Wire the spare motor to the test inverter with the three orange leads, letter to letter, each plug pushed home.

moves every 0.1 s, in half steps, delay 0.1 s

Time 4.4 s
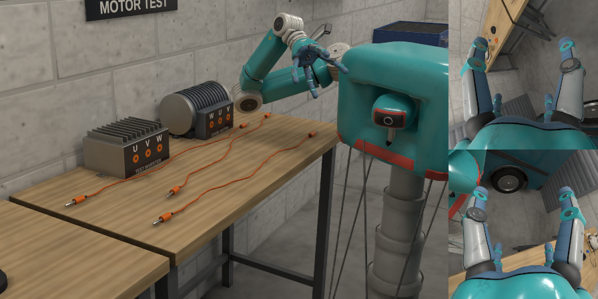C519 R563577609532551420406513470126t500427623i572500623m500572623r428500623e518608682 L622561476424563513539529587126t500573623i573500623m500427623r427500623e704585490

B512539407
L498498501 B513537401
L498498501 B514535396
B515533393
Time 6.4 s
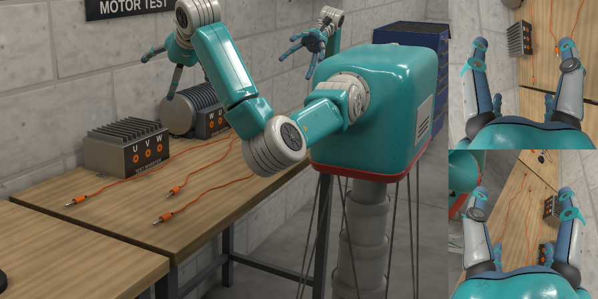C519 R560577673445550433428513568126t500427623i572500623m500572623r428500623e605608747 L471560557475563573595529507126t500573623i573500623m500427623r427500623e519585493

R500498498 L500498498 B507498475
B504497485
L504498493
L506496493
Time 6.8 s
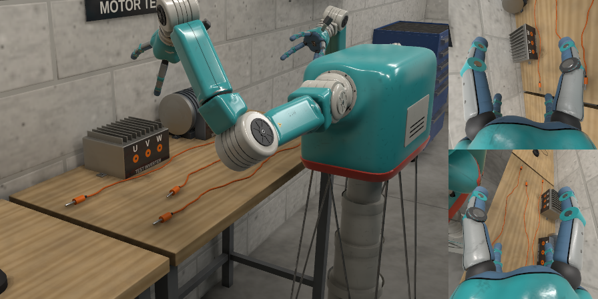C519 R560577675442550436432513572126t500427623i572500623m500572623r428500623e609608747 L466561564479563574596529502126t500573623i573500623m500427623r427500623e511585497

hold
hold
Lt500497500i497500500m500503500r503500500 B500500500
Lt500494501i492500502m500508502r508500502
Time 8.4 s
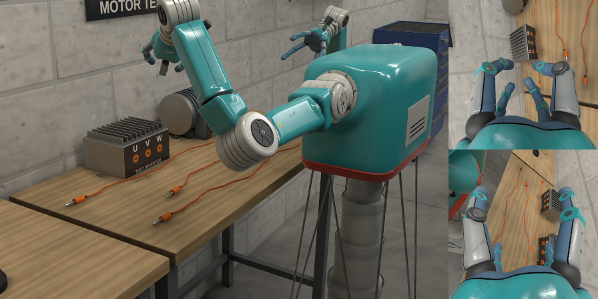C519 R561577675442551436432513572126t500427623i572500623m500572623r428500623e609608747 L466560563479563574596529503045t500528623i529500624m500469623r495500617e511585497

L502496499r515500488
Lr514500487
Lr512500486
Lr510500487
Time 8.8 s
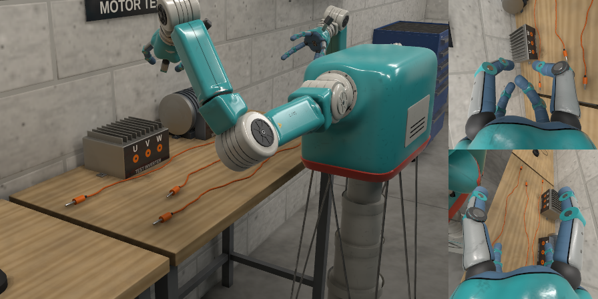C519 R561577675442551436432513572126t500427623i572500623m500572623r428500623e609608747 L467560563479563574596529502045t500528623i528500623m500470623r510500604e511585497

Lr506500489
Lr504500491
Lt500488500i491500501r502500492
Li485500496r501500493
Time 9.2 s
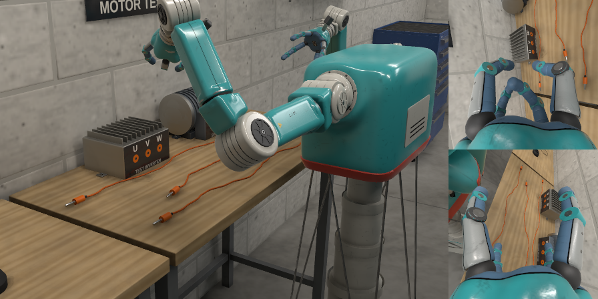C519 R561577675442551436432513572126t500427623i572500623m500572623r428500623e609608747 L467560563479563574596529502043t500526623i527500624m500470623r518500590e511585497

Li482500493r500500494
Li482500492r499500494
Li483500490r499500494
Li484500489r499500495
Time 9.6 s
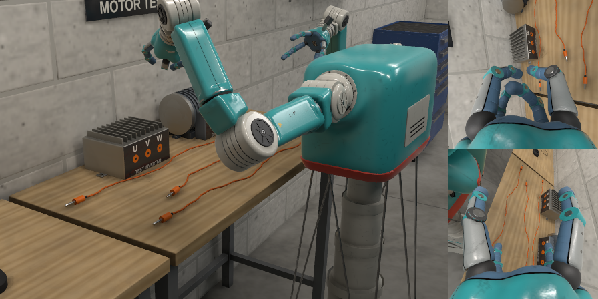C519 R561577675442551436432513572126t500427623i572500623m500572623r428500623e609608747 L467560563479563574596529502033t500516623i509500617m500470623r518500583e511585497

Li485500488
Li487500487
Li488500486
Li489500485
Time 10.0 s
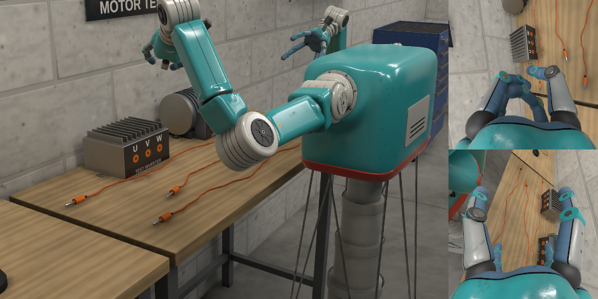C519 R561577675442551436432513572126t500427623i572500623m500572623r428500623e609608747 L467560563479563574596529502033t500516623i491500603m500470623r517500579e511585497

Li491500486
Li493500487
Li493500488
Rt500504500i496500501m500496501r504500501 Li493500488
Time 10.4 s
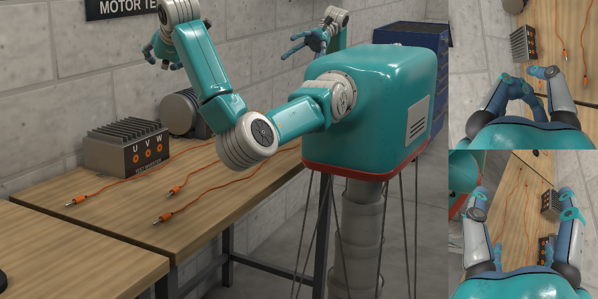C519 R561577675442551436432513572126t500427623i572500623m500572623r428500623e609608747 L467560563479563574596529502033t500516623i488500597m500470623r517500577e511585497

Rt500519505i479500505m500479505r521500505 Li494500487
Rt500526506i479500505m500479505r521500505 Lt500499499
Rt500525504i479500504m500479504r521500504 Lt500498499
Rt500516501i482500501m500484501r521500501
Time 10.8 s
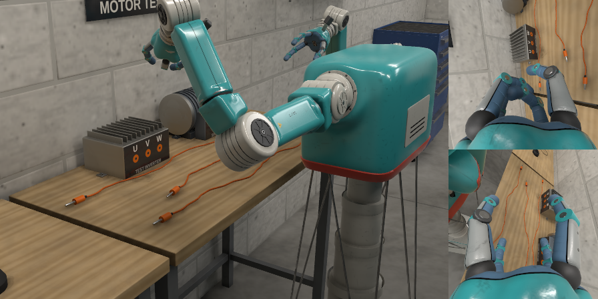C519 R561577675442551436432513572088t500451629i553500628m500553628r447500628e609608747 L467560563479563574596529502032t500515622i488500597m500470623r517500577e511585497

Rt500510499i486500500m500488500r521500500 Lt500498499i493500487
Rt500508498i489500499m500491499r521500498
Rt500510496i491500498m500492498r521500496
Rt500511495i493500498m500493498r520500495
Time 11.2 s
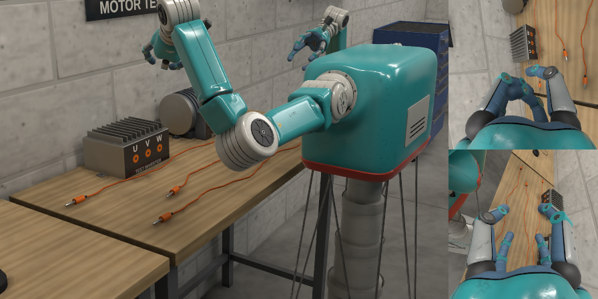C519 R561577675442551436432513572065t500463627i539500628m500541628r468500628e609608747 L467560563479563574596529502031t500514621i488500597m500470623r517500576e511585497

Ri494500497m500494497r520500493
Ri494500497m500494497r519500492
Ri495500497m500494497r518500490
Rr517500489
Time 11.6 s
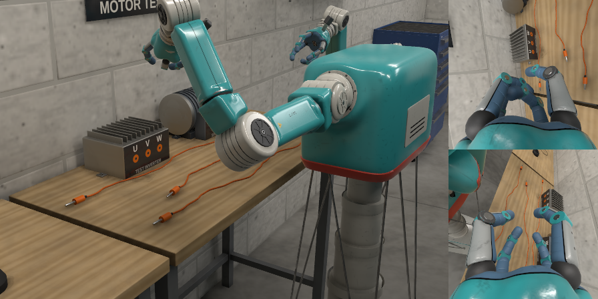C519 R561577675442551436432513572047t500472623i531500624m500533624r492500620e609608747 L467560563479563574596529502030t500514621i488500597m500470623r517500576e511585497

Rr516500488
Rr514500487
R502496499r513500486
Rr510500487
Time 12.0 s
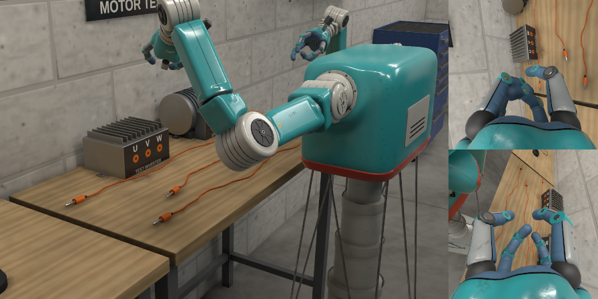C519 R561577675442551436432513572044t500472623i528500623m500530623r510500606e609608747 L467560563479563574596529502030t500514621i488500597m500470623r517500576e511585497

R500496500r506500489
R500496500r503500491
Rr502500492
Rt500508500i491500500r501500493
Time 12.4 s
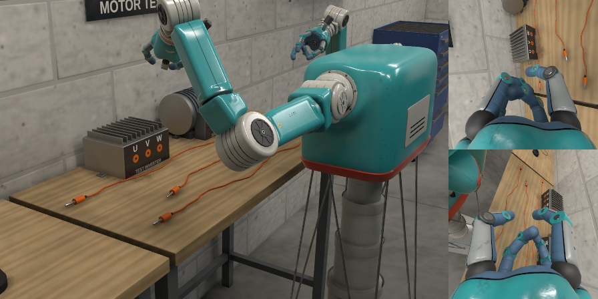C519 R561576675442551436432513572044t500472623i528500623m500530623r518500593e609607747 L467560563479563574596529502030t500514621i488500597m500470623r517500576e511585497

Rt500511500i491500501r500500493
Ri482500492r500500493
Rt500505500i482500492r499500494
Ri482500491r499500494
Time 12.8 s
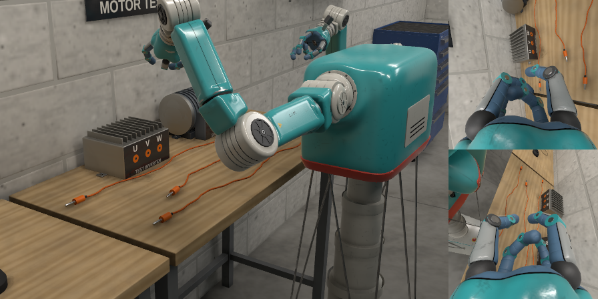C519 R561576675442551436432513572034t500482623i515500620m500530623r518500584e609607747 L467560563479563574596529502030t500514621i488500597m500470623r517500576e511585497

Ri484500489
Ri485500488
Ri486500487
Ri488500486
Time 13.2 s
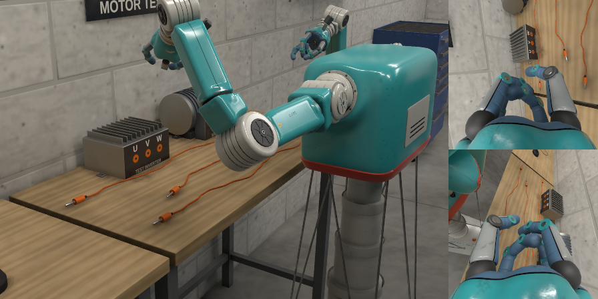C519 R561576675442551436432513572033t500483623i496500608m500530623r517500579e609607747 L467560563479563574596529502030t500514621i488500597m500470623r517500576e511585497

Ri489500485
Ri490500485
Ri492500486
Ri493500487
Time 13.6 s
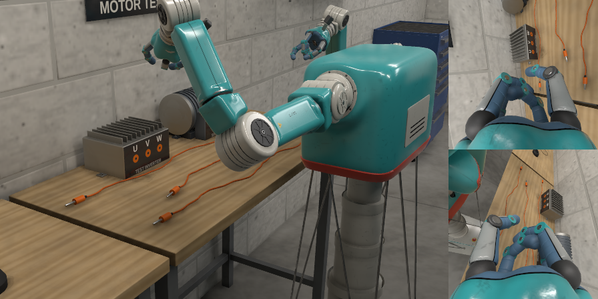C519 R561576675442551436432513572033t500483623i488500598m500530623r517500577e609607747 L467560563479563574596529502030t500514621i488500597m500470623r517500576e511585497

Ri494500487
Le492510506
Rt500502499 Le479520518
Ri493500487 Le474522522
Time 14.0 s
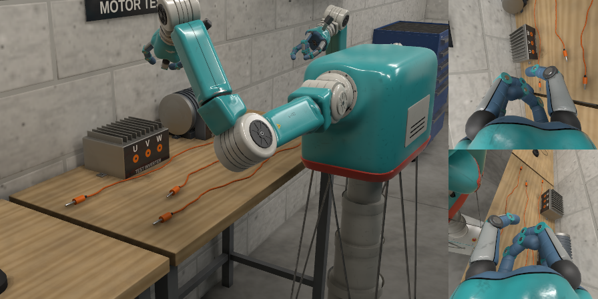C519 R561576675442550436432513572033t500483623i488500597m500530623r517500576e609607747 L467560563479563574596529502030t500514621i488500597m500470623r517500576e511586498

Rt500502498 L500496498e476518521
Rt500502499 Le476520523
R500502502504498501500t500501499 L502502500499498498500e481518520
R494512509512494503500 L501514506498492493500
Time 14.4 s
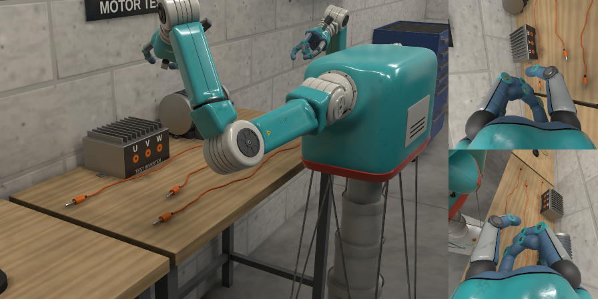C519 R561576675442551436432512572031t500486621i488500596m500530623r517500576e609607747 L467560563479563574596529502030t500514621i488500597m500470623r517500576e505590503

R490524516519488507500 L498524510495486488500
R486534521527484509500 L499534512494482484500
R483536527531480510500 L499540512492480482500
R481538528533480508500 L499540514492480482500
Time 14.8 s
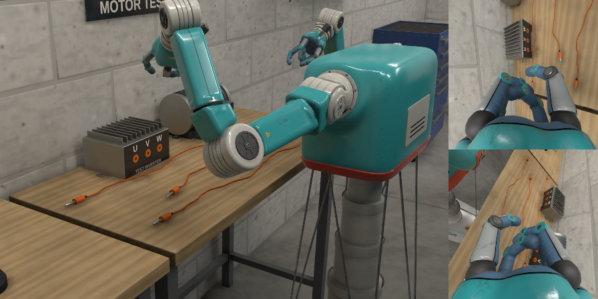C519 R558583679446558439424498565030t500486621i488500596m500530623r517500576e610609747 L466567565477569569597520512030t500514621i488500597m500470623r517500576e505592503

R483538527531478508500 L497540514492478482500
R485536527531478508500 L499538512492478484500
R485536529531478508500 L499538512492476484500
R487536528529476507500e500508498 L499536512492476484500
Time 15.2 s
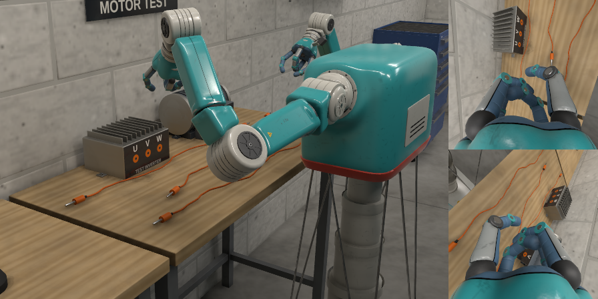C519 R554592685452568445415479549030t500486621i488500596m500530623r517500576e612610747 L465576568476576561596508527030t500514621i488500597m500470623r517500576e507593502

R489536528530474505500 L498536510492476484500
R489534528530474505500 L500534510493476486500
R491532529528474505500e519480513 L500532510493476486500
R496532524526472504500e525478516 L500532510493476486500
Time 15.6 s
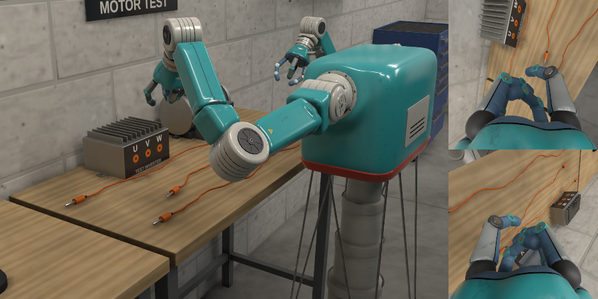C519 R552601693460578453408467523030t500486621i488500596m500530623r517500576e614610748 L465585571475583550588498547030t500514621i488500597m500470623r517500576e508591501

R501532523526472504500 L500532510493474488500
R501532523526472504500 L500532508493474488500
R500530525526470502500e514478512 L500530508493474488500
R497528528524470502500e513472514 L500528510493474488500
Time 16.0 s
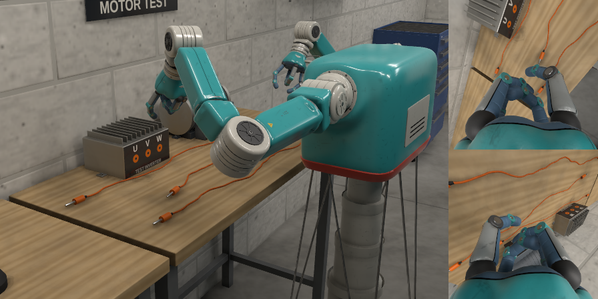C519 R552609698467586460407463495030t500486621i488500596m500530623r517500576e617607750 L464593573474588541577493563030t500514621i488500597m500470623r517500576e508587500

R494524532524470502500e504478509 L500528508492474490500
R492524531523468499500e502474509 L502528509494474490500
R493522529523468499500e503468511 L500526508494474490500
R494520532523468499500e500476508 L500526508492472492500
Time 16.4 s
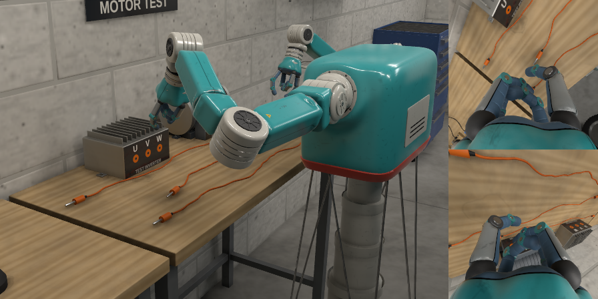C519 R550614704475591468411465471030t500486621i488500596m500530623r517500576e618602752 L464599574474591532564491576030t500514621i488500597m500470623r517500576e508584500

R494520533521468499500 L502524507492472492500
R494518533519468497500e497476505 L502522507494472492500
R494518532519466497500e495468505 L502522509493472494500
R494516532519466497500e491478502 L502522509493472494500
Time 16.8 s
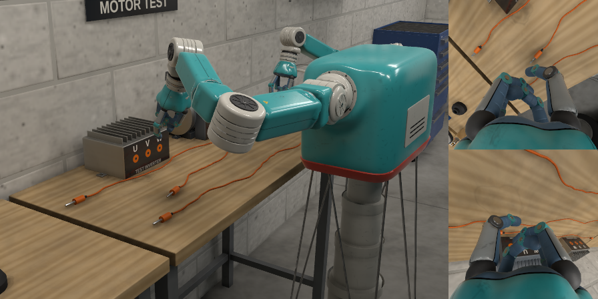C519 R549619712483596477421473445030t500486621i488500596m500530623r517500576e617597753 L464605576474594521546493589030t500514621i488500597m500470623r517500576e507577501

R496516534518466494500e491480502 L502522507493474494500
R494516533518466494500e493468504 L502522507493472494500
R494512532516466494500e493470504 L501518504493472496500
R496512532514464493500e486482499 L501518504492472498500
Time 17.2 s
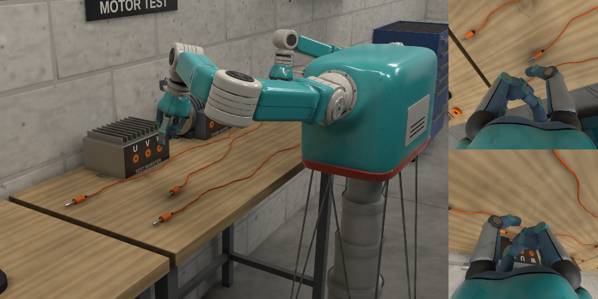C519 R548624720493599487440486421030t500486621i488500596m500530623r517500576e615590754 L464610578475596509523497597030t500514621i488500597m500470623r517500576e504565506

R496512534515464491500e489474501 L502520507492472498500
R494512533515466491500e489470501 L502518507492470498500
R496510534515466491500e486476499 L502518507492470498500
R496508532513464489500e486472499 L502516507494472501500
